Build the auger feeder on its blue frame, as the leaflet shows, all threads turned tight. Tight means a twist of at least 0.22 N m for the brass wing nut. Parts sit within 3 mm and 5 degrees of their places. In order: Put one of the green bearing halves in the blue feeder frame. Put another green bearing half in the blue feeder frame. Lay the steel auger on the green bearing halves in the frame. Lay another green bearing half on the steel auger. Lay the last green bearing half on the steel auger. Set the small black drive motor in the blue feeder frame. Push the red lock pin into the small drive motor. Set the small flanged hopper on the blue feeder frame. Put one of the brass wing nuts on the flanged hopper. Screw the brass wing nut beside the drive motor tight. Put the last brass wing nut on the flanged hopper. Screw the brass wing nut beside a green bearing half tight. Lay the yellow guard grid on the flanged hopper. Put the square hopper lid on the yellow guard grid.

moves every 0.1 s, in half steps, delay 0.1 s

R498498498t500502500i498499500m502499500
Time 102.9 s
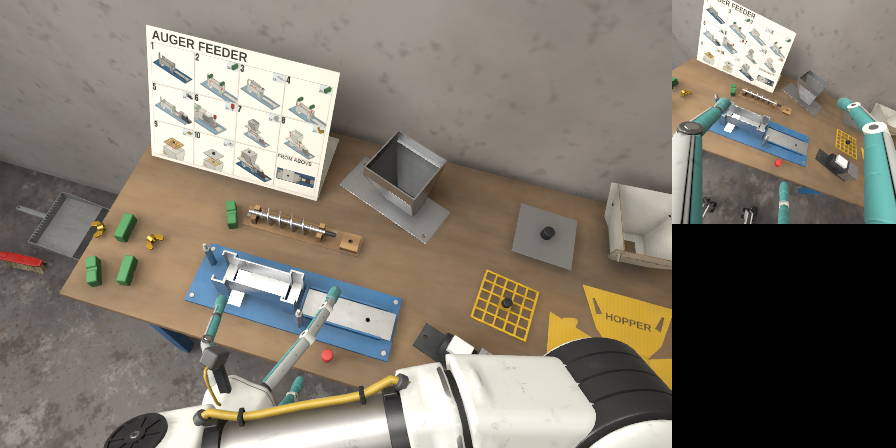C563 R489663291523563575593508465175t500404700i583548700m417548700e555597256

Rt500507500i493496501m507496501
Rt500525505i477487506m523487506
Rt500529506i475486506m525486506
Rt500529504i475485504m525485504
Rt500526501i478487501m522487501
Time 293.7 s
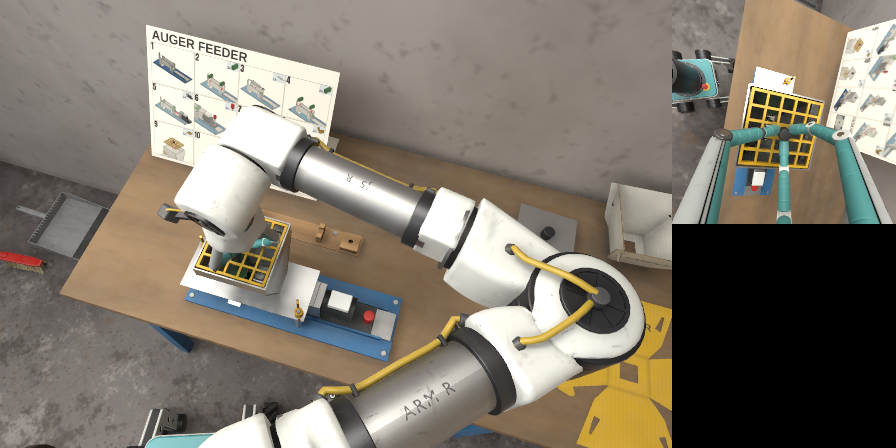C563 R468678331491596525556484581015t500487699i512507699m488507699e556604279

hold
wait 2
R498504498
R498512498
R498518498
R498520498
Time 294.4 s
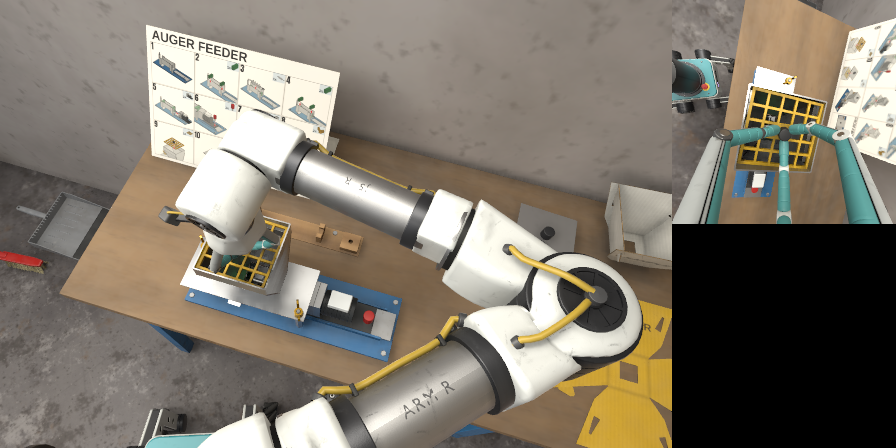C563 R468680331491596525556484581015t500487699i512508699m488507699e556604279

hold
hold
hold
hold
R496500497t500505498i493496497m507496497
Rt500499500i499500500m500500501
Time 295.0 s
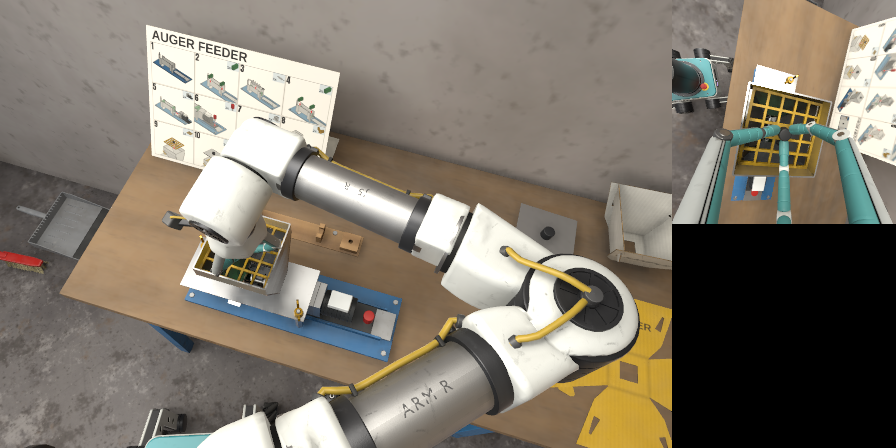C563 R468683331491596526556484581016t500487699i513508699m488507699e556605279

R498498498i501500500m499500500
Rt500498500i501500500m499501500
Rt500498500i502501500m499501499
Rt500497500i502501500m498501500
R496498497t500494500i505503500m495503500
Ri504502500m495503500
Rt500496500
hold
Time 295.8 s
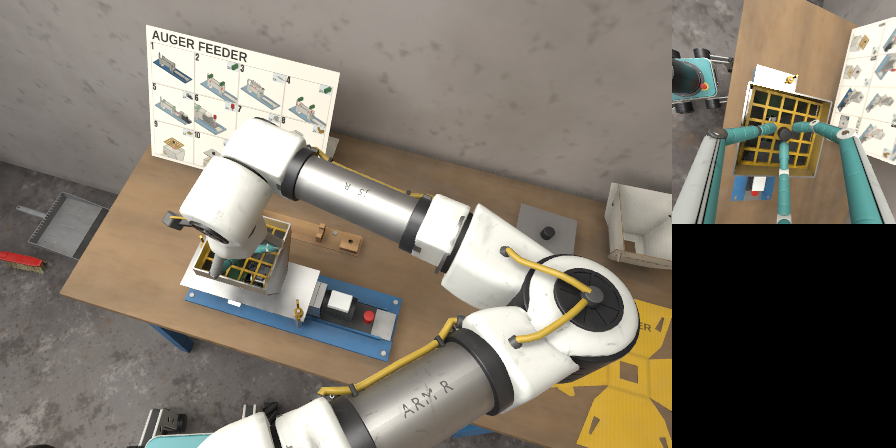C563 R468683331491596526556484581029t500480699i519511700m482511699e556605279

Rt500497501
hold
R498490498t500497501
R498478498
R498460498
R496440497t500501500
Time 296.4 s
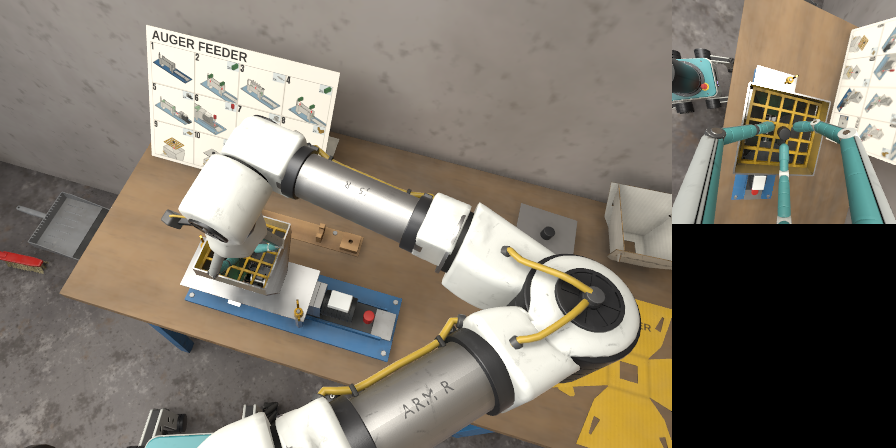C563 R468681331491596525556484581033t500476700i519511700m481511699e556605279

R496434497
R496436497
R496450499
hold
hold
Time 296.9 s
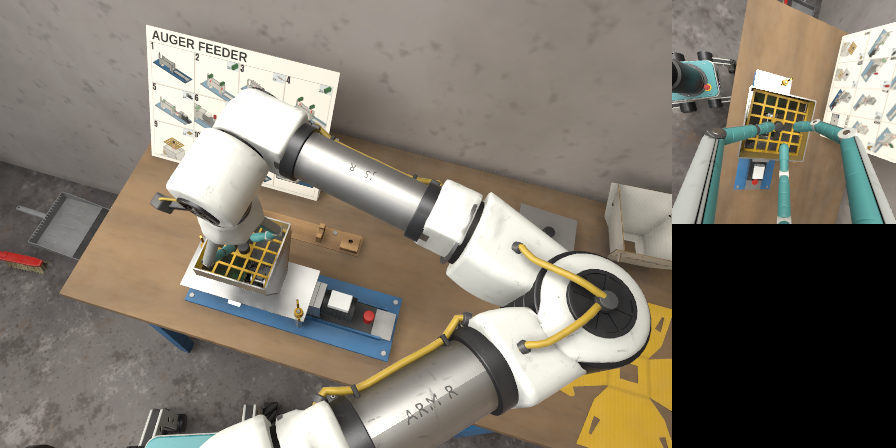C563 R468670331491596526556484581032t500477700i519511700m481511699e556602279

R498494498
hold
hold
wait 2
B497493500
B493481501
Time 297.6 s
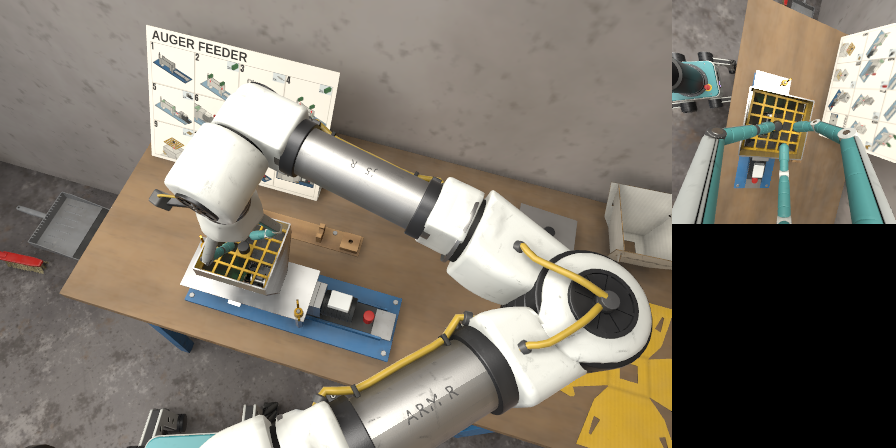C563 R468669331491596526556484581032t500477700i519511700m481511699e556602279

B489467502
B485455502
B482447502
B480443502
B480444502
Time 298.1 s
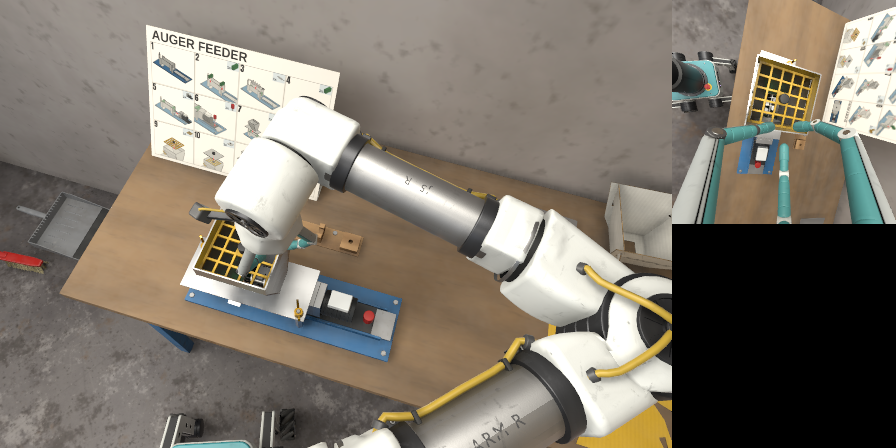C563 R485669326492596525556483581032t500477700i519511700m481511699e575602272

B482449502
B485457502
B488468502
B492481501
hold
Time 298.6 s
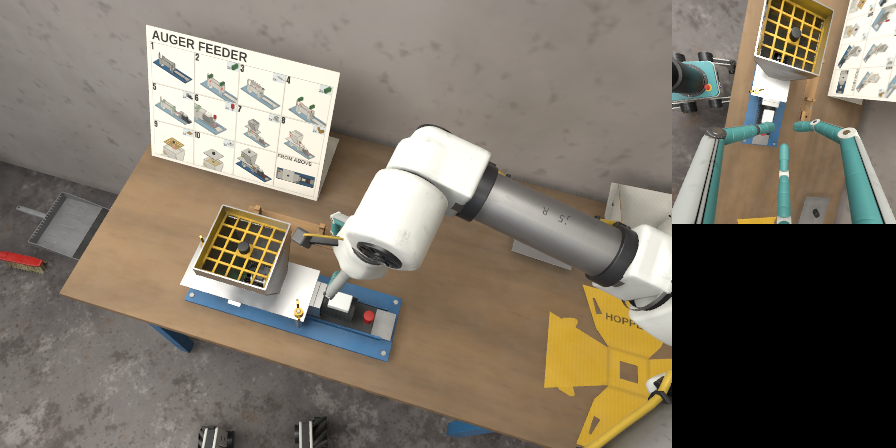C563 R512670319490596525555484582032t500477700i519511700m481511699e599602268

hold
hold
hold
hold
hold
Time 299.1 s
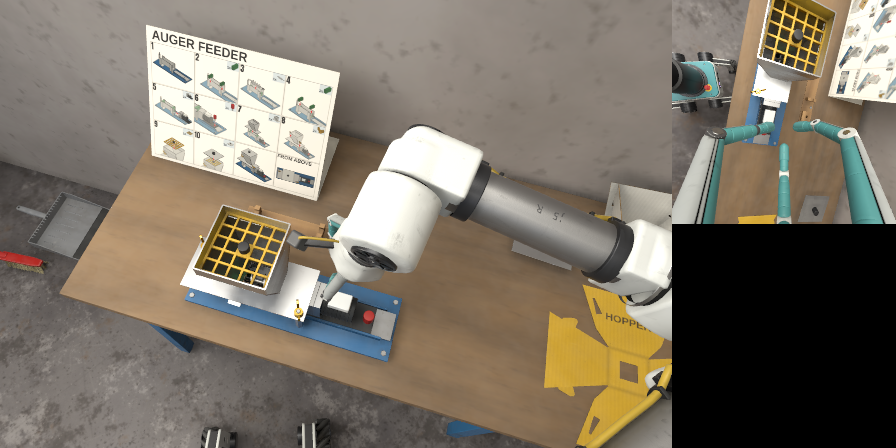C563 R510669318491596525555483582032t500477700i519511700m481511699e599601269

hold
hold
hold
hold
R515506505500504500500i501500500m499500500
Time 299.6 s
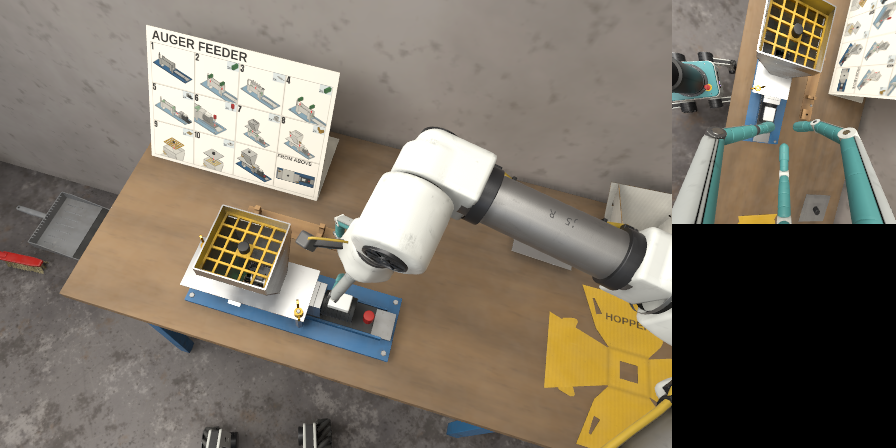C563 R513669318491596525555484582032t500477700i519511700m481511699e601602267

R538514513498510498500t500497500i503501500m497501500
R570528526498518498500
R595538537499524496500
R615546547499528496500i500501500
R629552551497530495500
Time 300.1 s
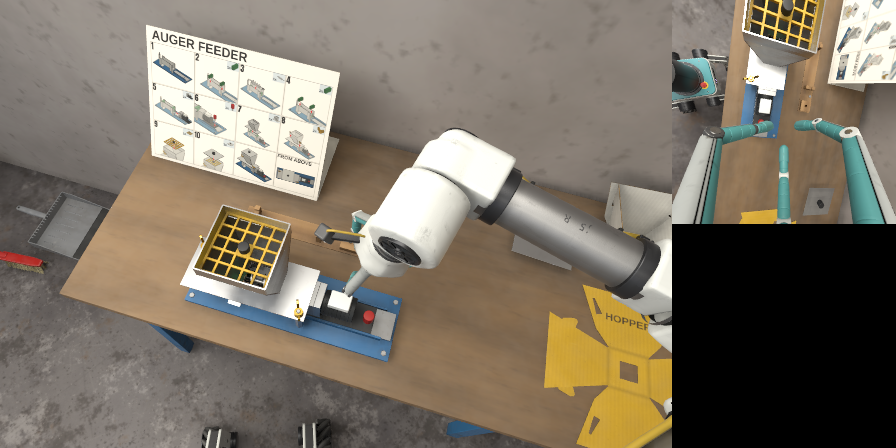C563 R521673322494597525561484578038t500474700i522512700m478512699e603603261

R636554555497532495500
R638556555499532494500
R638556553499534494500
R638556553502534492500
R636556553501534494500
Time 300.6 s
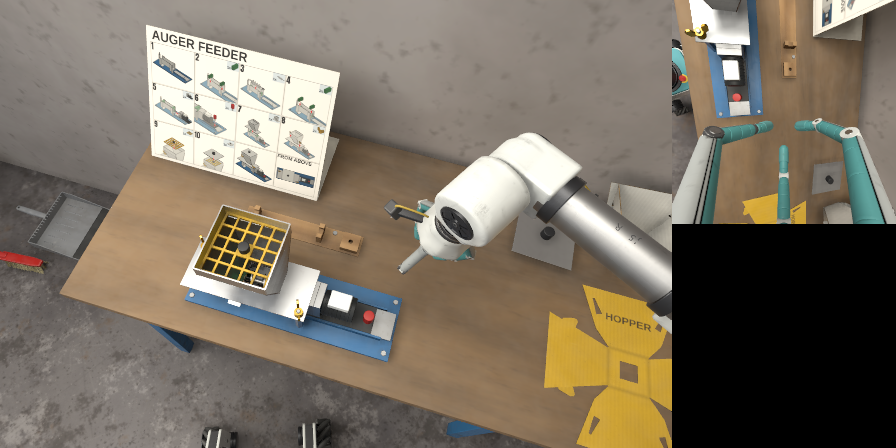C563 R548684333502597524575483563038t500474700i522513700m478512699e607605251

R638556555502532492500
R636556555501532494500
R636554555503532493500
R636554555503534493500e497504516
R636554553503534493500
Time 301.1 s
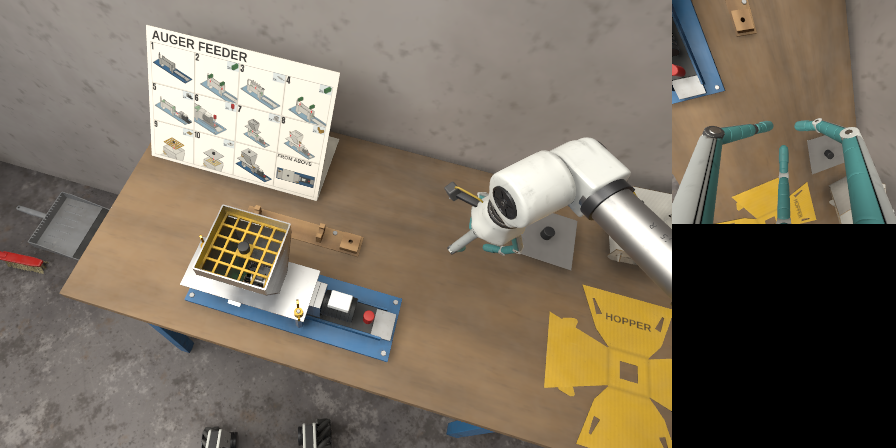C563 R576696344510597522587480545038t500474700i522513700m478512699e608606250

R638554555505534493500
R638556555505532493500
R636556555505532493500
R636556553505532493500
R629552551507530493500
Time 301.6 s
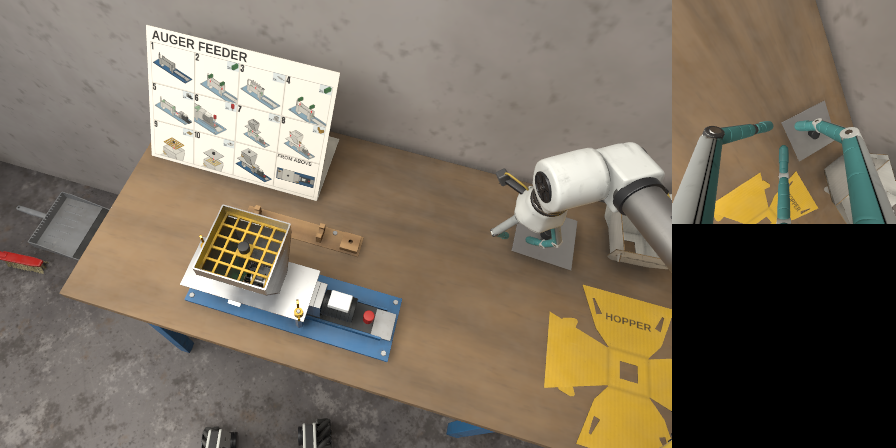C563 R604707355519596521594476524038t500474700i522513700m478512699e605609256

R620548545508528491500
R597536537505524493500
R572526528505518495500
R542514516
hold
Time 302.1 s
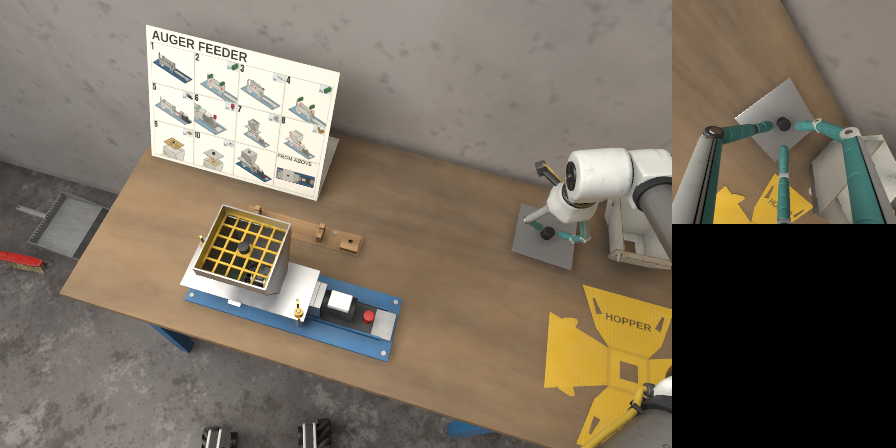C563 R627717364526595519596472506038t500474700i522513700m478512699e600614266

hold
hold
R498498498500500498500
hold
hold
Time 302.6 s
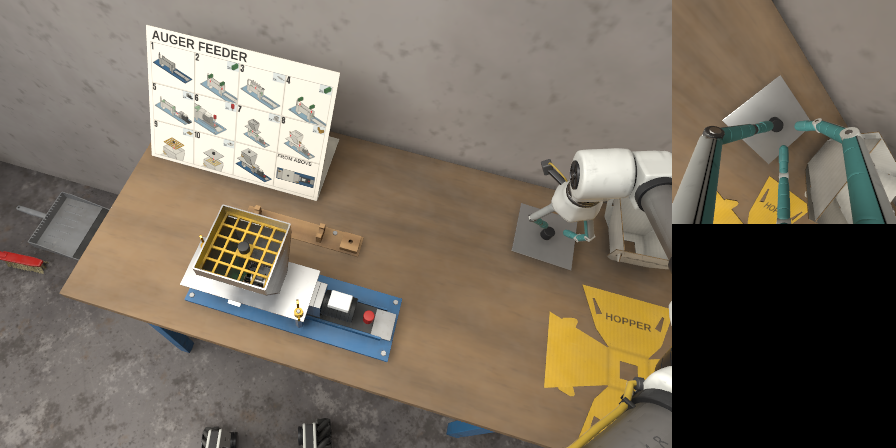C563 R630718365528594520596471504038t500474700i522513700m478512699e600615267

R498512498
R498528498500502498500
R498546498
R498552498
R496548497
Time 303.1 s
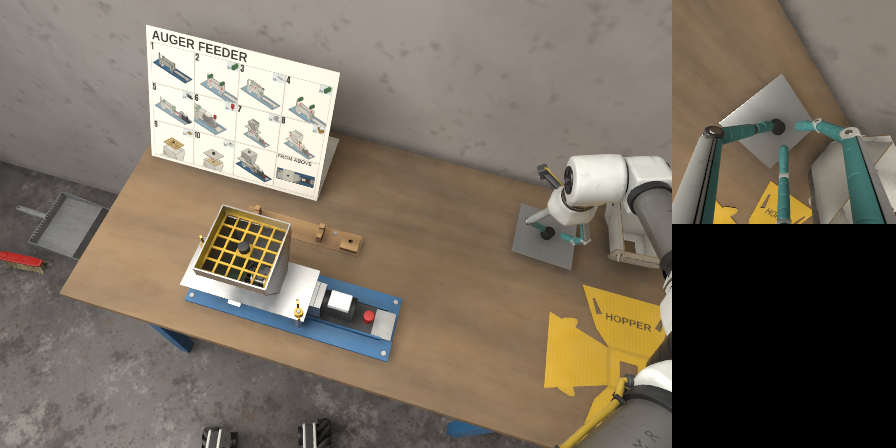C563 R630723365528594520595470503038t500474700i522513700m478512699e599617269

R498538498
R498522498
R496510497
hold
Rt500499500
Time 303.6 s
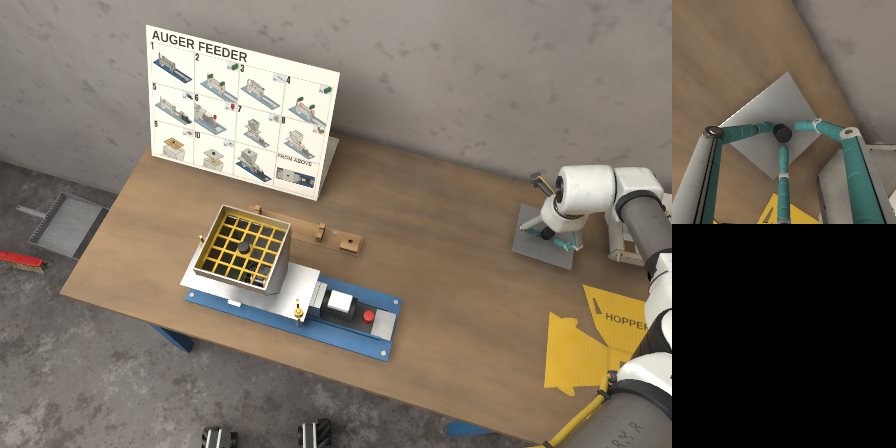C563 R630729365529594520595470503038t500476700i522513700m478512699e597620271

hold
Rt500498500
Rt500502500i497498500m502499500
Rt500504501i495497500m504498500
Rm504498500
Rt500504500i495497500m504498500
Rt500505500i495497500m504498500
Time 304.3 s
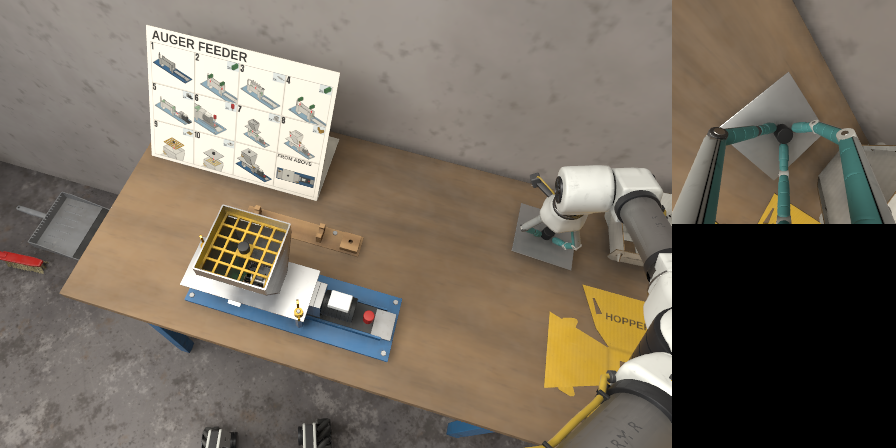C563 R630730365529594520595470503028t500480700i517510700m482510699e597621271

Rt500501500i495497500m504498500
Ri500499499m504498500
Rt500504499i494496498m504497499
Rt500509497i489493496m509495497
Rt500512496i486492495m511493495
Rt500509497i489493496m509495496
Rt500508498
hold
Rm509494497
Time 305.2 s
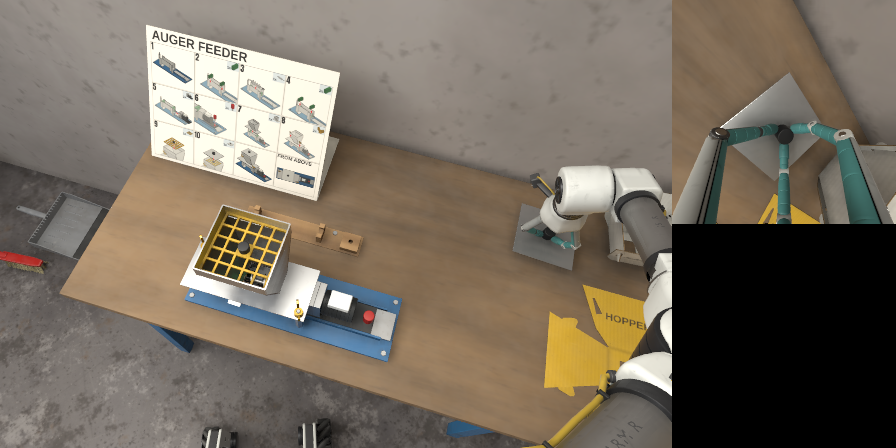C563 R630730365529594520595470503022t500483699i515509700m485509699e597621271

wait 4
R498494498
hold
hold
hold
R496468497
R496440497
R498396498i489492496m510495497
R497364495t500510497i488492495m512495496
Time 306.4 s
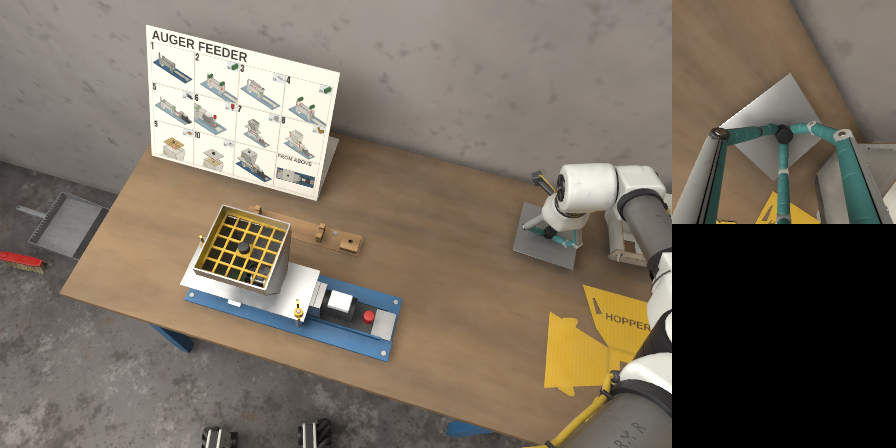C563 R631727365529594520595470503022t500483699i514509700m484508699e597619270

R497338495t500511497i487491495m514494495e524440470
R489330494498498500500i486491495m514493495
R454350487496488501500
R413380477493476503500i486491494
R373414469493464503500
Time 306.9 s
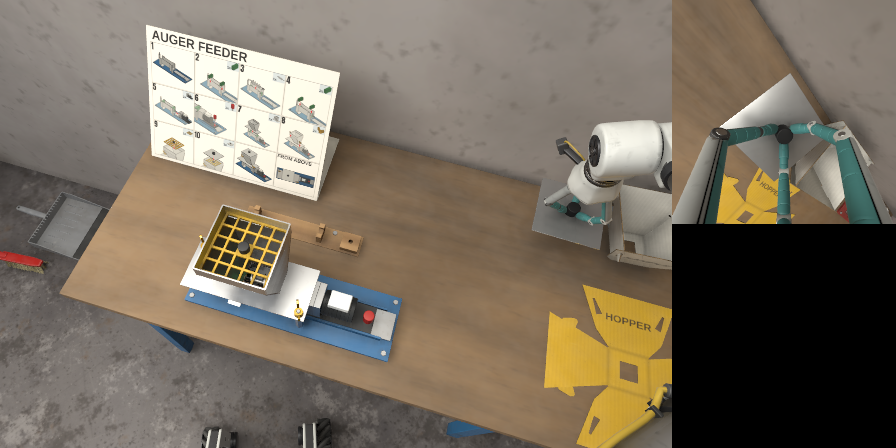C563 R629699365528594520595470504021t500483699i514509700m485509699e602608263

R350438463491456504500
R336452462491452504500
R331458459491452504500
R329460459493450505500
R331460459493450505500
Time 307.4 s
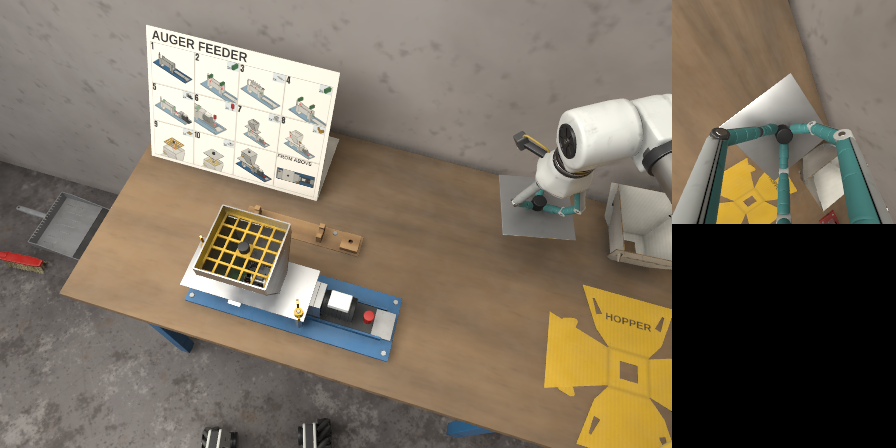C563 R601686359520595522591473532021t500483699i514508699m485509699e605604256

R331460459495450505500e498490508
R331462459495450505500
R330462461497450506500
R331462459497450506500
R331462459497450506500
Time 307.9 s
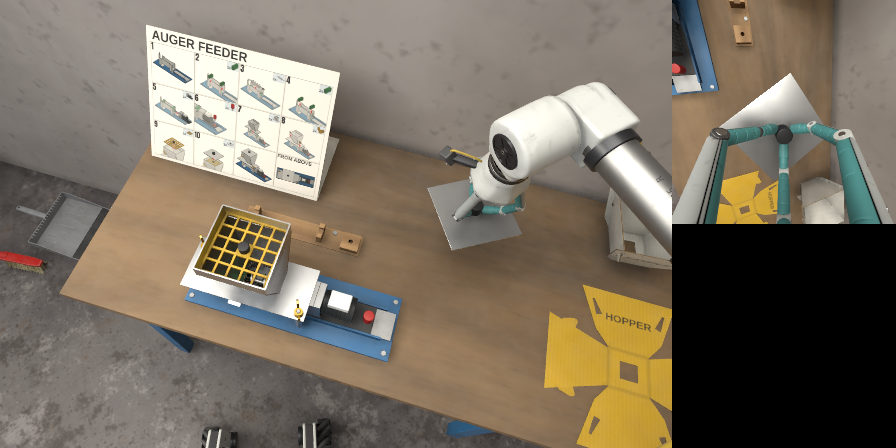C563 R567680352510597524576477561021t500483699i514508699m485509699e605603258

R331462459499450504500
R331462459501450504500e476490552
R331462459501450504500
R331460459503450505500
R331464459504450503500
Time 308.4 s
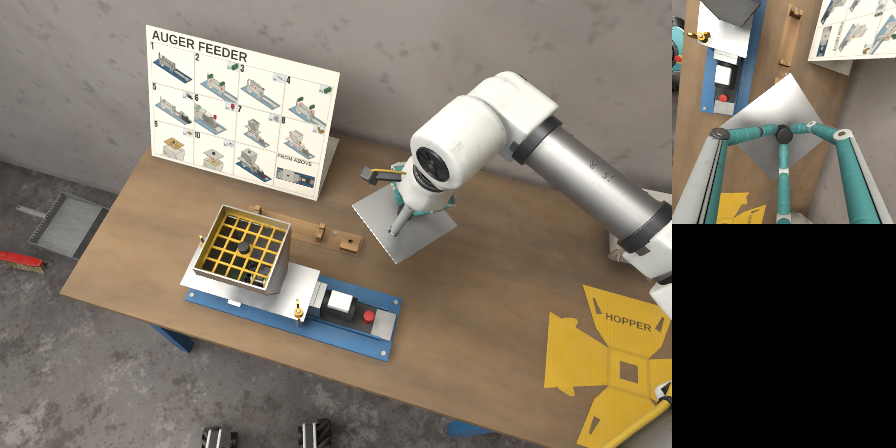C563 R534673345499597525551479583021t500483699i514508699m485509699e600602268

R331468459506450503500
R331476459506450503500
R329484459507450503500e435494583
R329490459507450503500e426494586
R335496460509452504500
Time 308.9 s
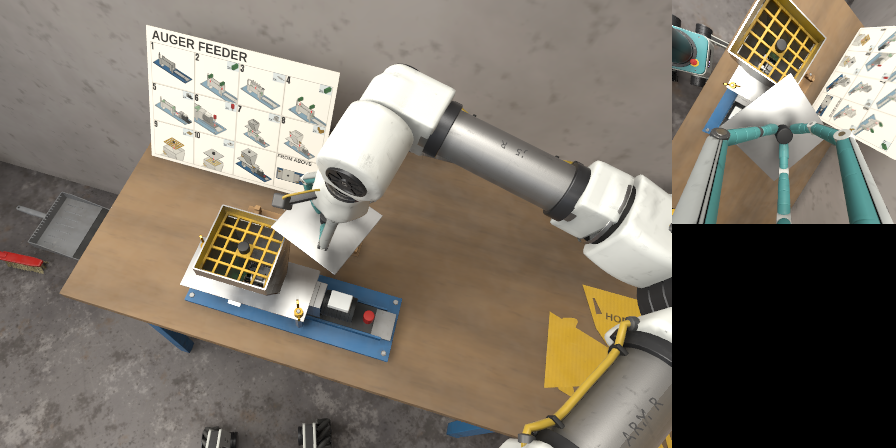C563 R500668338489596526521476595021t500483699i514508699m485509699e589600284

R346500462509454504500
R376510468507464503500
R409516476506474501500
R446514485504484501500
R473508491
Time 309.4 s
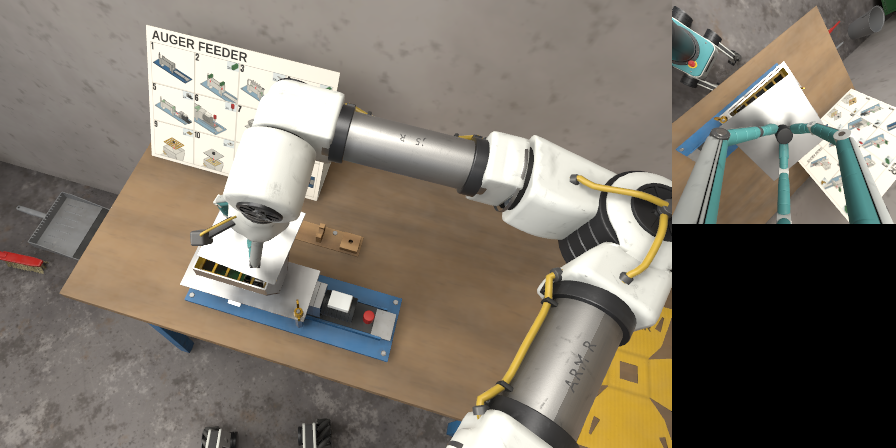C563 R472669331480594527494471596021t500483699i514508699m485509699e574601300

hold
hold
hold
hold
hold
hold
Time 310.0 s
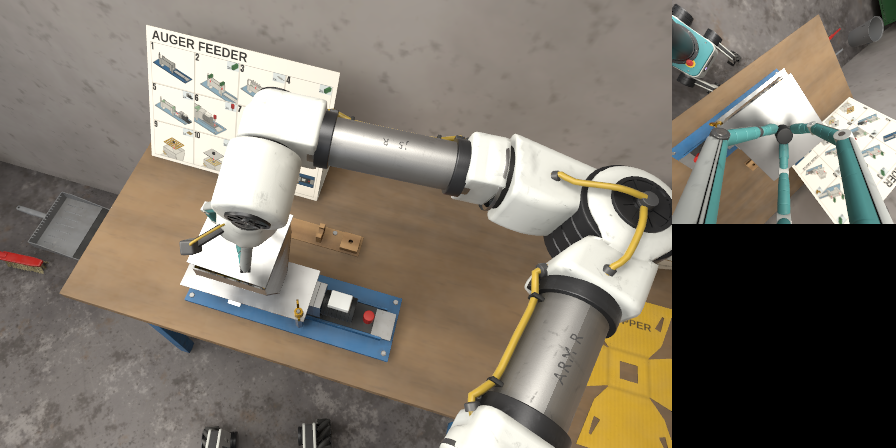C563 R468670331478594527491470595021t500483699i514508699m485509699e572602301

R498498498
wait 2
R496502499494500497500
R494506501489500494500
R492510500485498491500
R492512500485498491500i487492495m515493494
R492514500487498493500
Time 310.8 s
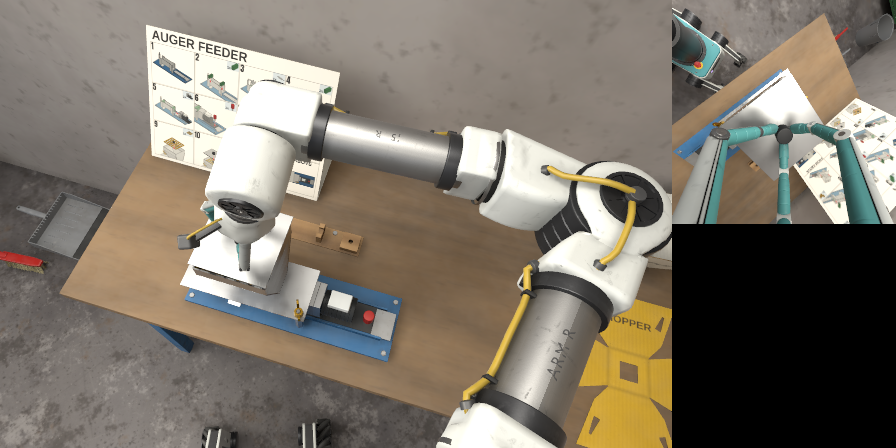C563 R468672331481596522490476597021t500483699i514508699m485509699e570602303

R496516499
R496518497
R498518498
hold
hold
